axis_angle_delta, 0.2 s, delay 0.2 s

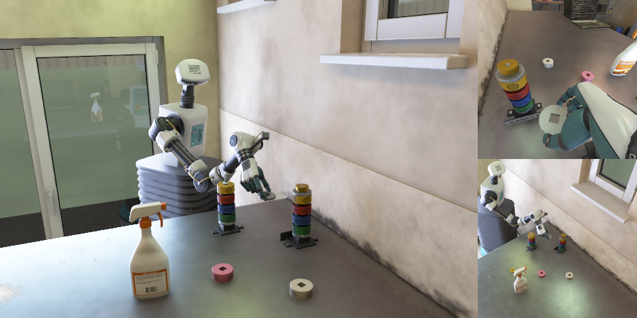R 697 -303 156, 47 22 -85, 38 -93 -3, 39, tips 15 9 124, 15 82 125, 6 45 63, -10 42 56, -22 42 51. Base. Camera 1416 -1449 665, -57 78 -27, 81 58 -3

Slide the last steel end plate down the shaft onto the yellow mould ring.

position: -5.3 -3.1 6.7; rotation: 0.05 -0.17 0.98 17.4; gripper: 2.4; thumb: 0.1 1.0 -0.1; index: 0.1 -0.9 0.0; middle: 0.0 -0.1 0.0; ring: 0.0 0.0 0.0; little: 0.1 -0.1 0.1
base: 0.0 0.0 0.0
